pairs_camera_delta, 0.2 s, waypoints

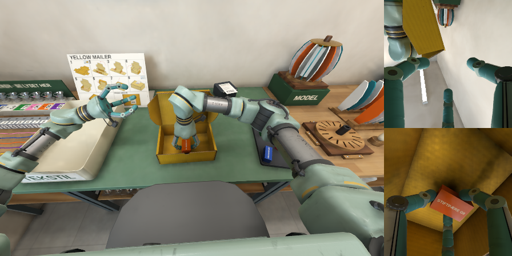R -28 72 585, 0 68 74, 8 73 -68, 43, tips 0 -30 146, 26 14 146, -25 14 146. L -242 -119 504, 91 -38 14, -24 -22 94, 70, tips 0 43 147, 37 -21 147, -37 -21 146. Base. Camera 1335, 0 -67 -74

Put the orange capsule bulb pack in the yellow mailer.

R: position x=+0 y=+9 z=+11 rotation rx=+0.2 ry=-0.1 rz=+0.0 grip=-15 thumb thumb_x=+0 thumb_y=+6 thumb_z=-2 index index_x=-10 index_y=-5 index_z=-3 middle middle_x=+10 middle_y=-4 middle_z=-3 | L: position x=+0 y=+0 z=+0 grip=+1 index index_x=+0 index_y=+1 index_z=+0 middle middle_x=+0 middle_y=+0 middle_z=+0 | base forward=+0 left=+0 turn_left=+0.0
